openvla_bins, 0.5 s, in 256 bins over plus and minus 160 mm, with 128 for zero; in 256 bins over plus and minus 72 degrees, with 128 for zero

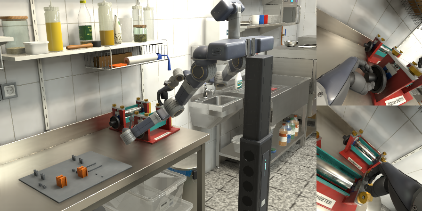R 31 -11 2254, 1 96 28, -80 -16 57, 7, tips 15 36 124, 24 57 125, 7 58 125, -10 40 66, -21 39 60. L -138 165 2054, 56 11 82, 81 12 -57, 22, tips 14 -29 124, 24 -66 125, 6 -66 125, -10 -43 56, -22 -42 51. Base. Camera 768, -3 -97 -26

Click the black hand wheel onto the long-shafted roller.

128 128 128 128 128 128 28 128 128 128 128 128 128 127 126 128 128 128 128 128 128 128 128 128 128 128 128 128 19 127 127 127 128 128 128 128 128 128 128 128 128 128 128 128 128 128 128
